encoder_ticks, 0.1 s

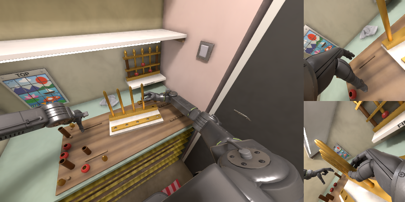R joints 41 38 -35 53 143 -64 -8, 606 -224 152, -18 98 0, 98 18 -1, 11, tips 13 27 104, 20 51 105, 5 51 105, -8 36 47, -18 35 43. L joints 107 36 -122 102 59 -53 82, 584 139 145, 0 0 -100, -100 0 0, 81, tips 13 11 103, 20 -89 104, 5 -90 105, -8 -34 56, -18 -33 50. Torso joints 735. Base. Camera 129 -39 592, 66 -34 -67, -46 -89 0
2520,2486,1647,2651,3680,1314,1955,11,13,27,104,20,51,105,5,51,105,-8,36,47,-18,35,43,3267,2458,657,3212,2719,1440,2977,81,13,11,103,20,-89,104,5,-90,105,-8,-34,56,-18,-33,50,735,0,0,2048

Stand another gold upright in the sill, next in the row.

2518,2477,1655,2637,3672,1306,1950,11,13,26,104,20,52,105,5,52,105,-8,36,47,-18,35,43,3267,2458,657,3213,2719,1440,2978,81,13,10,103,20,-89,104,5,-90,105,-8,-34,56,-18,-33,51,735,0,0,2048
